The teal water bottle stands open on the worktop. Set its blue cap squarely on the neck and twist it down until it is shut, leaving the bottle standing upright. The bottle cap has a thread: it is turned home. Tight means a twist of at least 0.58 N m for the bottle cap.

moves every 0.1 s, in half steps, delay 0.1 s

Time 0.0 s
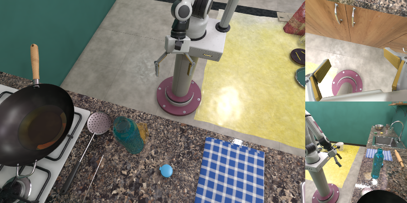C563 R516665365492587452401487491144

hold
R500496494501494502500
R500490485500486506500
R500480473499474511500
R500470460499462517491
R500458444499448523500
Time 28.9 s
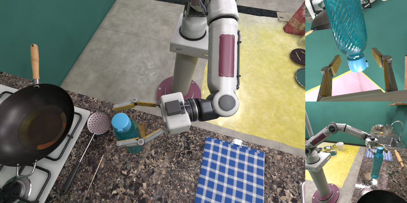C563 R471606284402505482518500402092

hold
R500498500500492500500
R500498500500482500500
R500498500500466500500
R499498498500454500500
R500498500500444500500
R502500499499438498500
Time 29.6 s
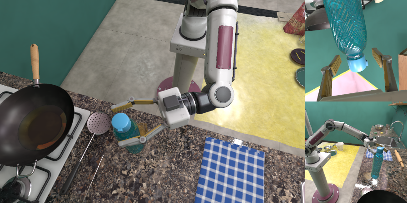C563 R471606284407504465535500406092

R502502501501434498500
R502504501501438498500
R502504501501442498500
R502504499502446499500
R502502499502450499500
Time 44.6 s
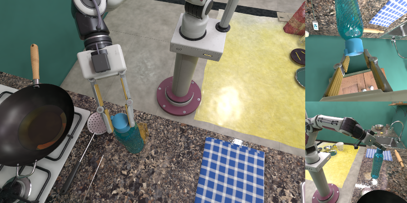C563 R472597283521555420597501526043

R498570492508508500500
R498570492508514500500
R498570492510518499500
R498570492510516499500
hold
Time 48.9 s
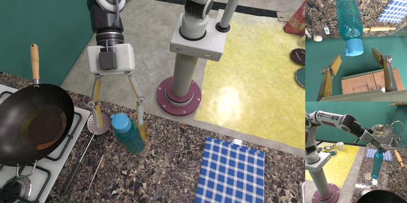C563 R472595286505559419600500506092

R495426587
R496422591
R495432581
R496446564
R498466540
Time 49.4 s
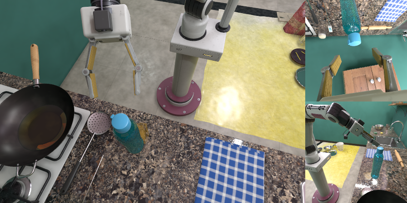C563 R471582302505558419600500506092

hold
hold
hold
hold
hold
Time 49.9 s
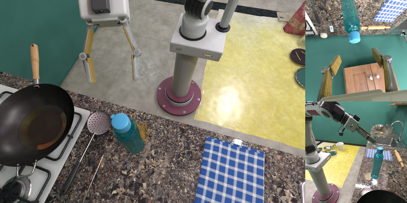C563 R471579305505559419600500506092

R500500500
hold
hold
hold
hold
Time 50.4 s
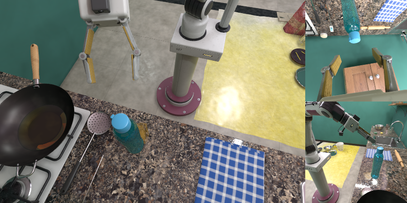C563 R471579305505559419600500506092

hold
hold
hold
hold
hold
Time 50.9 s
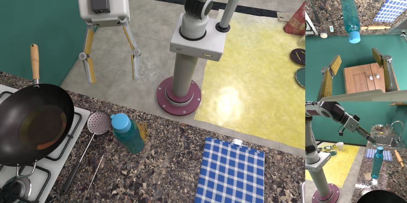C563 R471579305505559419600500506092

done
